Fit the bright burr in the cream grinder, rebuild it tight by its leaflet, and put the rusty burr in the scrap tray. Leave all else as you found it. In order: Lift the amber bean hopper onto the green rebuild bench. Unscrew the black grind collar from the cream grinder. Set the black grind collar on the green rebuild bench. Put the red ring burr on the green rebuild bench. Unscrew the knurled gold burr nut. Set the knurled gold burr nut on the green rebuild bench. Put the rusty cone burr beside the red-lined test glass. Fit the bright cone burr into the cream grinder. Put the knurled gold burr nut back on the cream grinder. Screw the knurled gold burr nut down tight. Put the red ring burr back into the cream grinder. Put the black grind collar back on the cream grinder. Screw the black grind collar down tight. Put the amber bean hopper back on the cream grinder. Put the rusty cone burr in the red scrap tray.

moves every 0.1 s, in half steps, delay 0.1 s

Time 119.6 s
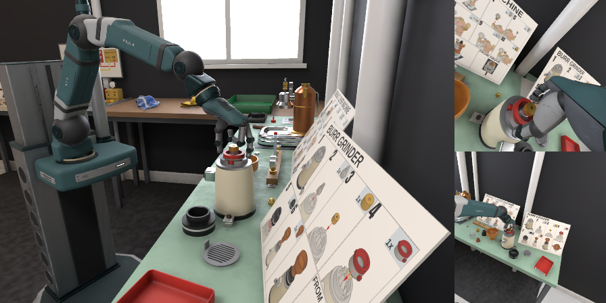C519 R501565434501600502586500450046t516505625i515588625m506544568e398491485

R500458500
R490436493500502500500
R475426479500504500500m500500501
R454442458500510500500
R432470439497514501500
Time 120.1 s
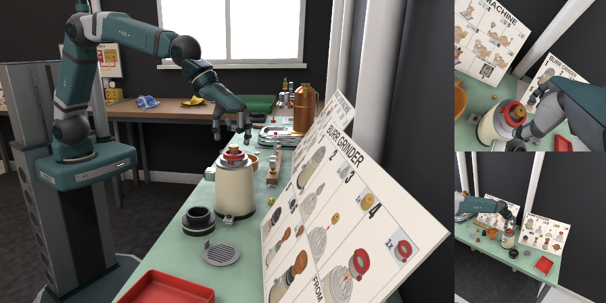C519 R499554432501600502586500449046t515505625i515588625m506544573e395489486

R419504430499516502500m500500501
R420526429499516502500
R434554440499514502500
R455582459499508502500
R475602476499504502500
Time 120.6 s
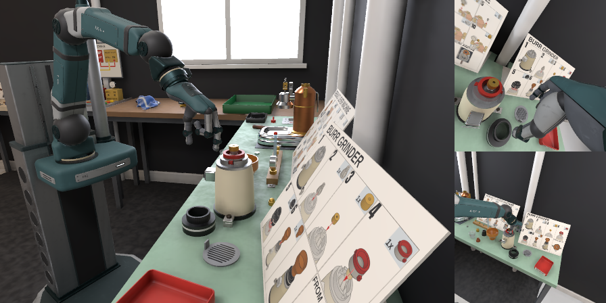C519 R481556417500600501578500438046t515505625i515588625m506544574e388486485

R490608489
R496596495
R498578499
R498550499
R498522499
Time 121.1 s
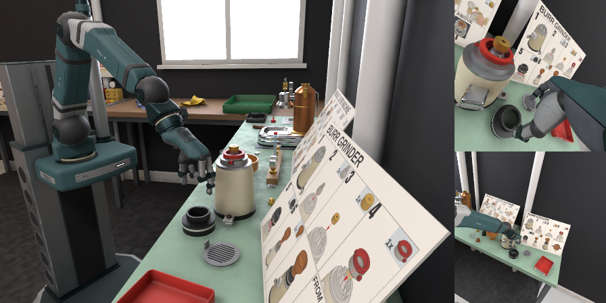C519 R478580414500600500577501436046t515505625i515588625m506544574e392489480

R498506499
hold
hold
hold
R500520500
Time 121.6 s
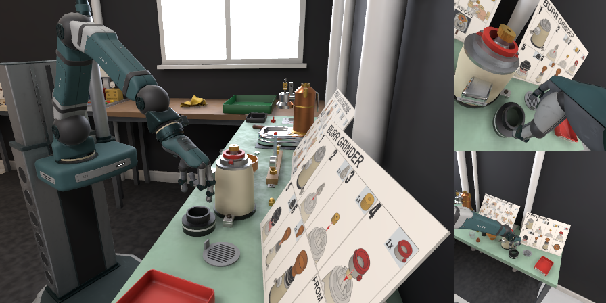C519 R478583414500600500577500436046t515505625i515588625m506544574e393490479

R500540500
R502550501
R502546501
R500542500
R500536500
